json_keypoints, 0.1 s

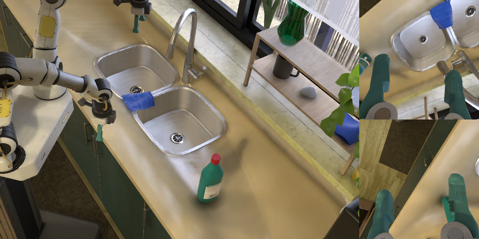R 339 20 1291, 0 0 -100, 0 100 0, 72. L 349 434 1476, 0 0 -100, 0 100 0, 72. Camera 739 -947 2468, -9 68 -73, 97 22 8
{"right": {"points": [339.3, 20.3, 1410.5, 339.1, -25.9, 1290.6, 339.2, 66.1, 1290.4]}, "left": {"points": [349.3, 434.7, 1596.1, 349.3, 480.5, 1476.0, 349.2, 388.5, 1476.2]}}

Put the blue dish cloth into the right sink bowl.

{"right": {"points": [339.9, 19.8, 1389.0, 339.8, -26.3, 1269.1, 339.8, 65.7, 1269.0]}, "left": {"points": [348.8, 434.7, 1574.8, 348.8, 480.6, 1454.7, 348.6, 388.6, 1454.8]}}
